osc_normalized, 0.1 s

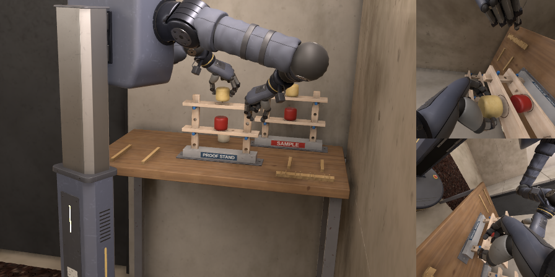R 428 -227 213, 46 21 -87, -40 91 0, 11, tips 15 29 124, 15 65 125, 7 43 74, -10 40 66, -22 39 60. L 521 -19 264, 46 28 -84, -53 85 0, 48, tips 15 -12 125, 24 -75 125, 7 -75 125, -10 -43 56, -22 -42 51. Base. Camera -998 -1102 585, 77 58 -26, 61 -79 3

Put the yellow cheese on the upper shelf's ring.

[0.000, 0.000, 0.000, 0.000, 0.000, 0.000, 0.77, 0.000, 0.000, 0.000, 0.000, 0.000, 0.000, 0.000, 0.000, 0.000, 0.000, 0.000, 0.000, 0.000, 0.000, 0.000, 0.000, 0.001, -0.011, 0.000, 0.000, 0.000, 0.31, 0.000, 0.000, 0.000, 0.000, 0.000, 0.000, 0.000, 0.000, 0.000, 0.000, 0.000, 0.000, 0.000, 0.000, 0.000, 0.000, 0.000, 0.000]
